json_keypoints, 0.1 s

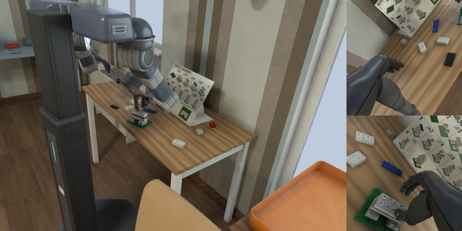R 402 154 96, 1 1 -100, 99 17 1, 37, tips 15 20 125, 23 73 126, 7 73 125, -10 41 65, -22 40 57. L 399 583 203, 0 0 -100, -83 56 0, 96, tips 15 12 123, 21 -106 124, 4 -106 125, -13 -107 122, -28 -104 102. Base. Camera -472 -901 765, 66 59 -46, 69 -72 6
{"right": {"points": [401.0, 153.3, 216.4, 373.9, 149.2, 96.1, 430.5, 158.8, 96.7], "thumb": [14.9, 20.4, 124.7], "index": [23.5, 73.0, 125.9], "middle": [6.5, 72.8, 125.4], "ring": [-9.9, 41.1, 64.5], "little": [-21.5, 39.9, 57.3]}, "left": {"points": [399.5, 583.6, 322.5, 351.6, 616.0, 202.4, 447.3, 550.5, 202.6], "thumb": [15.0, 12.0, 123.1], "index": [21.1, -105.7, 124.2], "middle": [4.0, -106.2, 125.3], "ring": [-12.5, -106.9, 121.5], "little": [-28.1, -104.4, 102.2]}, "base": [0.0, 0.0, 0.000]}

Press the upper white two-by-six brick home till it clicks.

{"right": {"points": [414.0, 155.5, 216.6, 387.2, 151.4, 96.3, 443.3, 161.0, 96.9], "thumb": [15.0, 20.4, 124.7], "index": [23.4, 72.9, 125.9], "middle": [6.5, 72.7, 125.4], "ring": [-9.9, 40.1, 65.5], "little": [-21.9, 39.7, 58.7]}, "left": {"points": [399.7, 583.6, 322.2, 351.7, 616.0, 202.2, 447.5, 550.5, 202.3]}, "base": [-0.1, 0.0, 0.000]}
